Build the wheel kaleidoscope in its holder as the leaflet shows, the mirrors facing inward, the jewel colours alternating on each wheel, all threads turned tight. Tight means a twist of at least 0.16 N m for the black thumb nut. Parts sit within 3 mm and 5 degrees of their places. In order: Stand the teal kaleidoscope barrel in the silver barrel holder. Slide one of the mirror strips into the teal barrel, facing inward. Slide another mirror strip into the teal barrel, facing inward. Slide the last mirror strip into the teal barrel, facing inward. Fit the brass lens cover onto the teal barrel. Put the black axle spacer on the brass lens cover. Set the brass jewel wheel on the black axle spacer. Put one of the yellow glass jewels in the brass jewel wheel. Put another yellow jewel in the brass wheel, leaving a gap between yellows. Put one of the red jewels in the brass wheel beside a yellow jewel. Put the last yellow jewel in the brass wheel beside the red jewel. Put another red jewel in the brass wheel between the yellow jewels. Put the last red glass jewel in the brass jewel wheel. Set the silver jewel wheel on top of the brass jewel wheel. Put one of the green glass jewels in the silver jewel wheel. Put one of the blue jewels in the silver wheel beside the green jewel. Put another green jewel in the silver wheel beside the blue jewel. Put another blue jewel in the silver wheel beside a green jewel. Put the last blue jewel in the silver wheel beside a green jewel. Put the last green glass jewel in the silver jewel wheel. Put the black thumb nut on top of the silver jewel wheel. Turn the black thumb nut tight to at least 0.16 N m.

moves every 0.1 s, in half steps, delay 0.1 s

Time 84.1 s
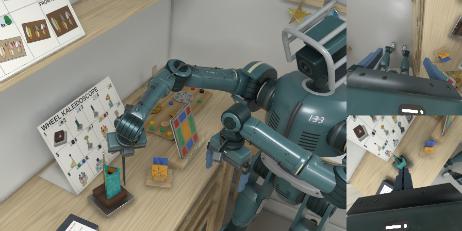C536 R476708484487586549596500526001e515662524 L553704453501600500431500573110e614665412

R475502517509500504500e505494489
R465502526513500505500e503500486
R457502533516500504500e504508484
R453502532517500504500
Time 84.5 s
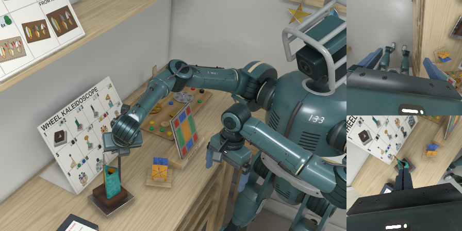C536 R471709487485582555596500526001e516661522 L553704453501600500431500573110e614665412

R456502528515500506500
R468502521511500505500
R480500516507500504500
R492504508
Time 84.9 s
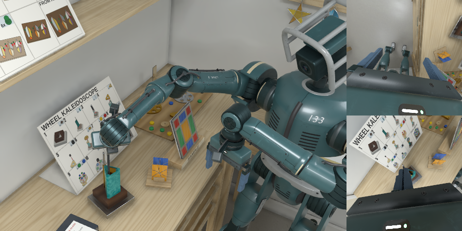C536 R462709493482575563597501526001e517665518 L553704453501600500431500573110e614665412

R498508501502500500500
R500510498
R499510496
R497506495
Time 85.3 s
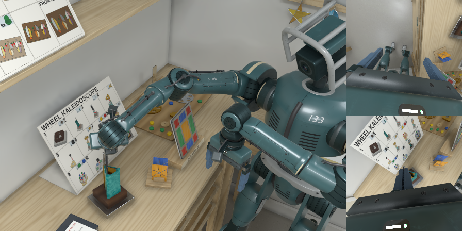C536 R461711494482574565597501526001e517666518 L553704453501600500431500573110e614665412

R496502493
R498500491
R500500492
R500498492
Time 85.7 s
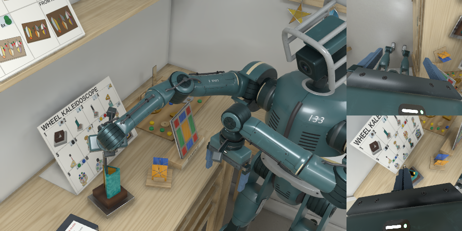C536 R461711493482574565597501526001e518668515 L553704453501600500431500573110e614665412

R501500494498500500500
R498502508490500498500
R493502521481500495500
R491502529475500494500
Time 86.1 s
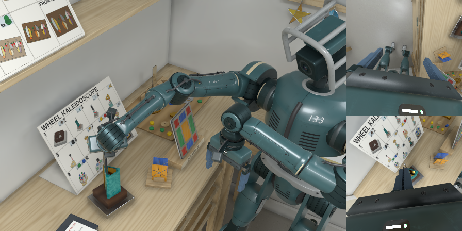C536 R461712493483576563597501526001e517668516 L553704453501600500431500573110e614665412

R493502527477500494500
R498504518486500497500
R500506506
hold
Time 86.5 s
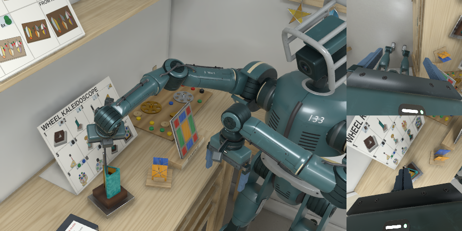C536 R459712498486585550597501526001e513664529 L553704453501600500431500573110e614665412

hold
hold
R500514502
R500530500
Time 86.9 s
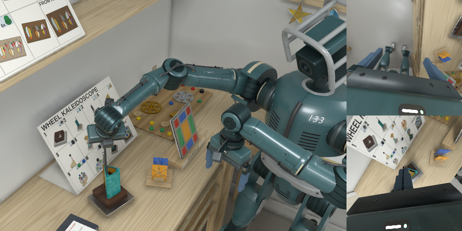C536 R459713498486585550597501526001e512664529 L553704453501600500431500573110e614665412

R500548502e496516501
R500562502e496520501
R500568500
R500568500499500498500
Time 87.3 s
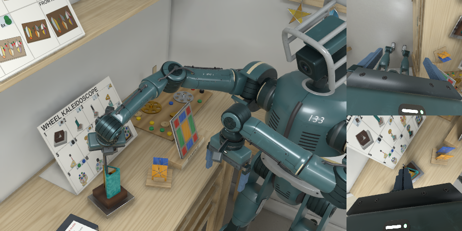C536 R459722498486585550597501526001e512668530 L553704453501600500431500573110e614665412

R500564502
R500558502
R502544500
R502532500
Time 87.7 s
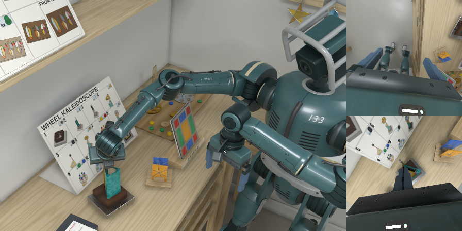C536 R459737498487586550597500525001e511675529 L553704453501600500431501573110e614665412

R500524500
R500518500500498500510
R500508500500498500509
R500502500500500500500
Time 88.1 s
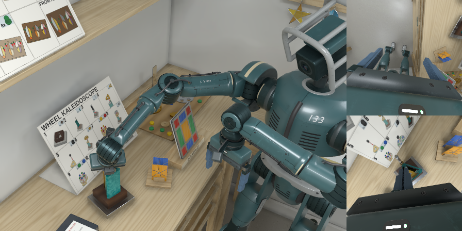C536 R459742498486585550597500526003e510678529 L553704453501600500431500573110e614665412

hold
hold
hold
R500486500
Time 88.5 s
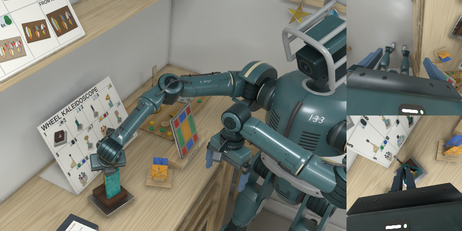C536 R459742498486585550597501526010e510678528 L553704453501600500431500573110e614665412

R500464502
R500430510e500458518
R499410522500496500514e500444535
R495422554500478500500e494444583
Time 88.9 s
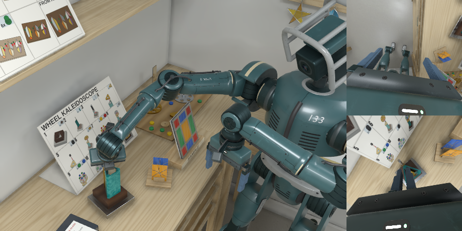C536 R459735499486586550597500526010e510674531 L553704453501600500431500573110e614665412

R493452587500458500500e493452628
R491472611500448500500
R491482617500446498500
R494486616500446498500
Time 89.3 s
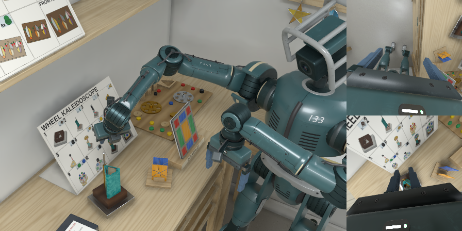C536 R458722516473586544586501551024e510663556 L553704453501600500431500573110e614665412

R496488614500448500500e540544654
R497488619503462503500e549560636
R498490625507476506500
R500492624508490508500
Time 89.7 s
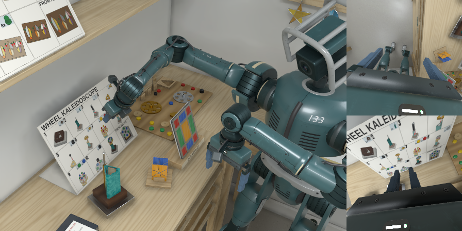C536 R457720542457585531561502579024e518672589 L553704453501600500431500573110e614665412

R502494624510500511500
R503494627509504513500
R505496627509506513500
R510496624510508511500
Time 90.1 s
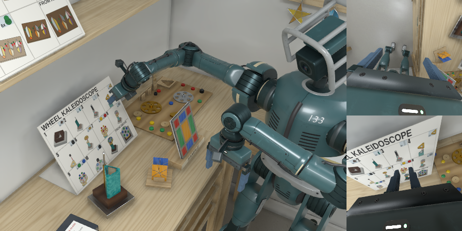C536 R458718570450579534558502582024e532688608 L553704453501600500431500573110e614665412

R517496624508516510500
R525496622505538505500e542534521
R535496622504562501500e517516506
R541496617502572500500e506508501
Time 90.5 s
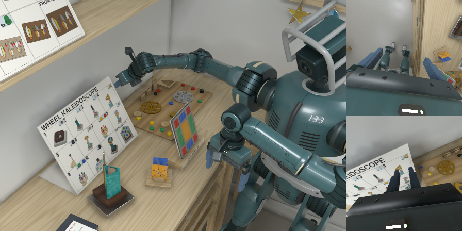C536 R462718597451574545569502572024e545699616 L553704453501600500431500573110e614665412

R547498617500574500500
R551498618500574500500
R552498614502572500500
R551502612502568500500e504470509
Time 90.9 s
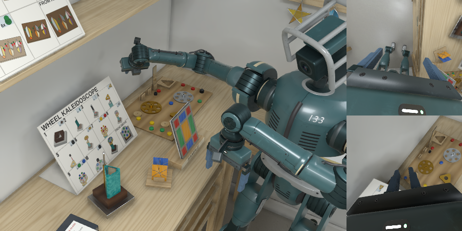C536 R472718623482574564597501526024e547700617 L553704453501600500431500573110e614665412

R547506611500562500500e505460512
R542508612500546500500
R539510615502532500500
R537514614502524500500
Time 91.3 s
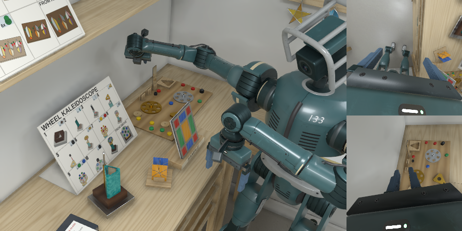C536 R483719649513574566598500481024e548695619 L553704453501600500431500573110e614665412

R535518614502522500500
R532518611502522500500
R529518606502520500500
R525514589502516500500
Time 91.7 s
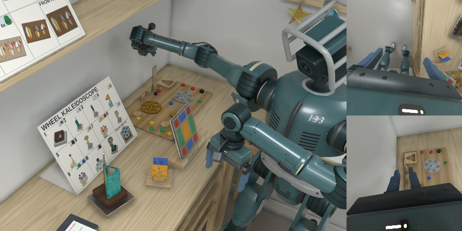C536 R492723674525574563593500462024e549693619 L553704453500600500431500573110e614665412

R519510571502514500500
R511508548502508500500
R503504528502504500500
R500502510
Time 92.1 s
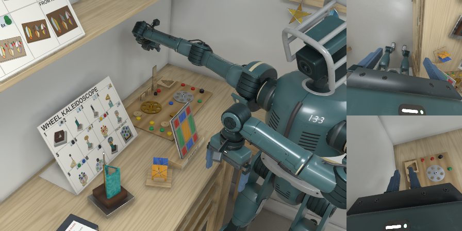C536 R498726690532573560588500452024e542689616 L553704453501600500431500573110e614665412

R498500501
R498500500500500500500
hold
R498500500
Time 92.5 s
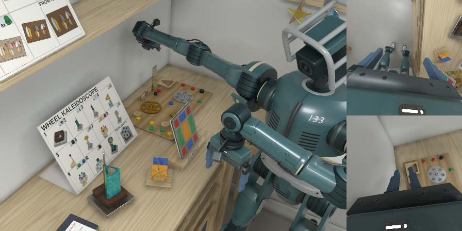C536 R498726691533573560587500452024e540689615 L553704453501600500431500573110e614665412

L500502500
R500508500e498512500 L500510500e500508500
R500524500e498528500 L500524500e500522500
R500542500e500538500 L500540500e500536500
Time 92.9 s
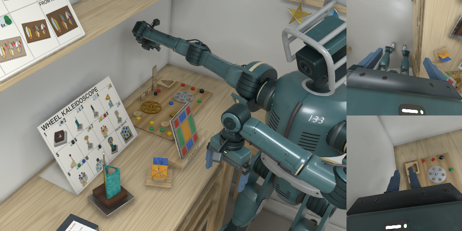C536 R498727691533573560588500452024e540689614 L553705453501600500431500573110e614666412

R500550500e500542500 L500550500e500546498
R500546500e500540500 L500546500e500544498
R500538500e500538500 L500538500e500538500
R500536500e500538500 L500536500e500536500
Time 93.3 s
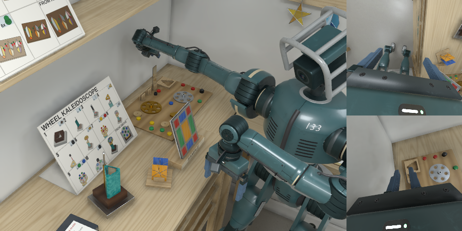C536 R497737691533573560588500452024e540698614 L553715453501600500431500573110e614675411

R500536500e500536500 L500534500e500534500
R500532500e500532500 L500530500e500532502
R500520500e498528500 L500520500e499526504
L500506500
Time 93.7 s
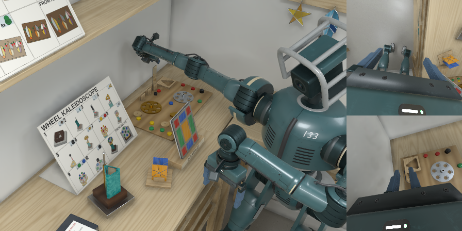C536 R498745691533573560587500452024e540706614 L553722453501600500431501573110e614682412

hold
hold
hold
hold
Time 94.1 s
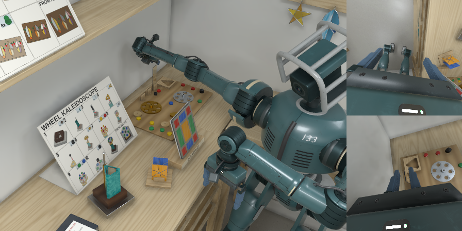C536 R498745691533573560588500452024e540708614 L553723453500600500431500573110e614684412

R498512500
R496522499
R496524501
R498520500
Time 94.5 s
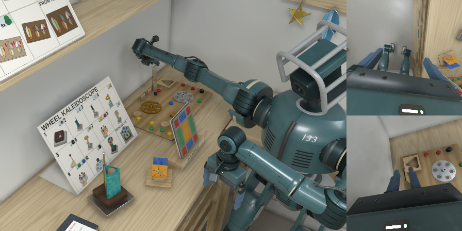C536 R497748691533573560588500452024e539709614 L553723453501600500431500573110e614684412

R498514500
R500508500
hold
hold
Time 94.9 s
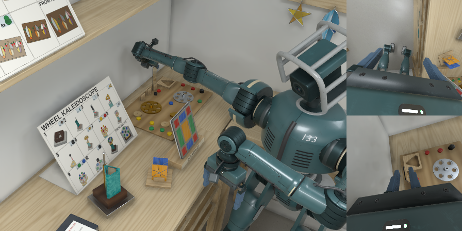C536 R497751691533573560588500452024e539709613 L553723453501600500431500573110e614684412

R500500500500500500476
hold
hold
hold
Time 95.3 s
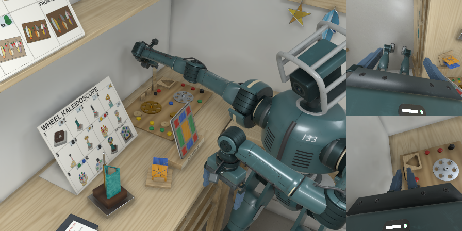C536 R497751691533573560588500452010e539709614 L553723453501600500431500573110e614684412

hold
hold
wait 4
R498500500
hold
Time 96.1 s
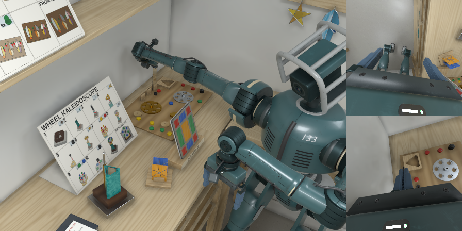C536 R497751691533573560588500452001e539709613 L553723453501600500431500573110e614684412

hold
R498496500 L500496500
R498484500e498484500 L500484500e500484500
R500466500500500500500e500466500 L500468500e500466500
